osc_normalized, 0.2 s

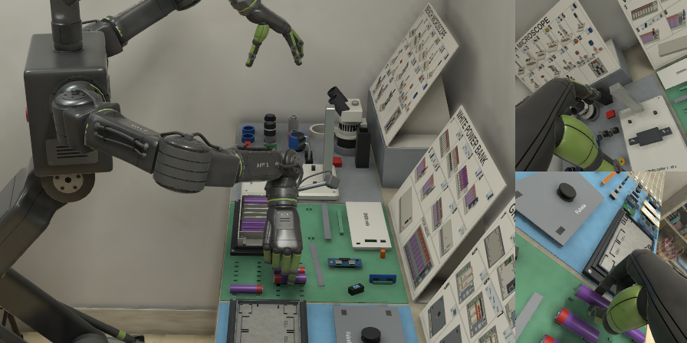R 435 -410 822, -1 1 -100, -13 -99 -1, 5, tips 15 32 124, 16 60 125, 7 44 64, -10 41 57, -21 40 52. L 490 67 1116, 0 0 -100, -100 0 0, 96, tips 15 12 123, 21 -106 124, 4 -106 125, -13 -107 122, -28 -104 102. Base. Camera 112 -1842 1743, 16 89 -43, 98 -17 1

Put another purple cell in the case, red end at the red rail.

[-0.004, 0.117, 0.120, 0.031, 0.005, 0.304, 1.00, 0.000, 0.000, 0.000, 0.000, 0.000, 0.000, 0.000, 0.007, -0.004, 0.000, 0.000, 0.000, -0.002, 0.006, -0.005, 0.000, 0.000, 0.000, 0.000, 0.000, 0.000, -1.00, 0.000, 0.000, 0.000, 0.000, 0.000, 0.000, 0.000, 0.000, 0.000, 0.000, 0.000, 0.000, 0.000, 0.000, 0.000, 0.000, 0.000, 0.000]
